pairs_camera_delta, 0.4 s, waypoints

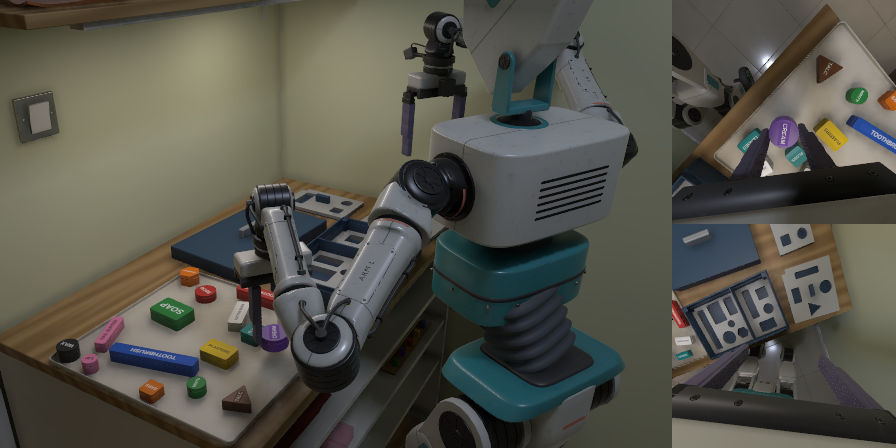R 217 -179 1404, -2 91 42, 85 -20 48, 128. L -114 198 1129, -3 91 42, -91 15 -38, 53. Base. Camera 1523, 2 -91 -42

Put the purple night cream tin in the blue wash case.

R: position x=+0 y=+0 z=+0 | L: position x=+14 y=-65 z=+56 rotation rx=+0.1 ry=+1.9 rz=+0.5 grip=-6 | base forward=+0 left=+0 turn_left=+0.0
